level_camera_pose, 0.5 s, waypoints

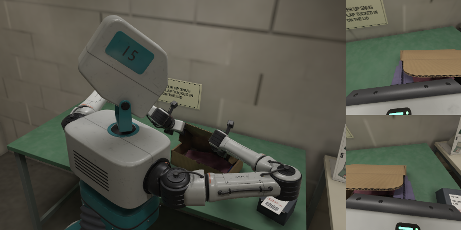R 311 736 1054, 43 65 62, 77 9 -63, 2. L 84 736 1213, 43 65 63, 87 -9 -49, 3. Camera 901, 2 47 88, 100 -5 0
R578684514543565562577509437002 L521684553543565563587491451003

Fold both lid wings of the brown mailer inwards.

R578685514542566562577509437006 L521687553544562565585494448011
